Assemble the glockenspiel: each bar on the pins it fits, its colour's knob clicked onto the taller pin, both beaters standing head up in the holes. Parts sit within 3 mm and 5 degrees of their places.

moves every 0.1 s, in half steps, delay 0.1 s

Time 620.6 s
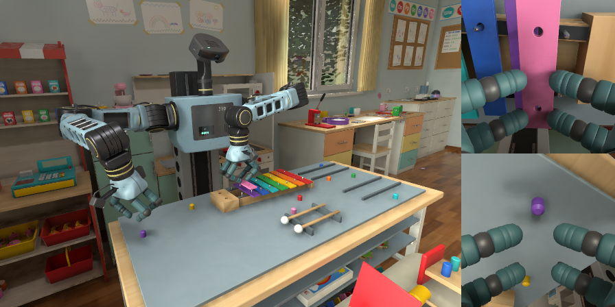C516 R441581394513597523412500548021t519482609i519519609m481519609r481482609e383523439 L504580443501600501414501449014t519515609i519484610m481484610r481515609e561514495

hold
hold
hold
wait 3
R503498504 L503498504
L505500503
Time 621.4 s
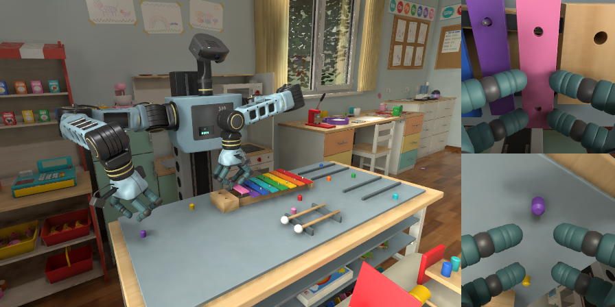C516 R441581394513597523412500548021t519482609i519519609m481519609r481482609e383523439 L500583442500600500414500449014t519515609i519484610m481484610r481515609e557515492

hold
R503498504
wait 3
Rt500498502i500501502m500501502r500499502 Lt500494496i500512490
Rt500490512i500510512m500510512r500490512
Rt500475521i500527521m500527521r500473521
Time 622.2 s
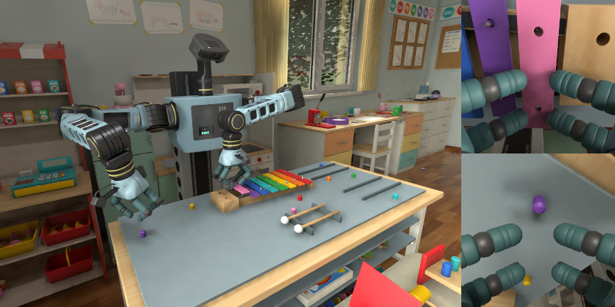C516 R441580394513597523412500548023t519481610i519519610m481519610r481481610e383523439 L500583443500600500414500449014t519515609i519484610m481484610r481515609e557516493

Rt500460519i500538520m500538520r500462520
Rt500465511i500534512m500534512r500466512
Ri500526503m500526503r500474503
Rt500490499
hold
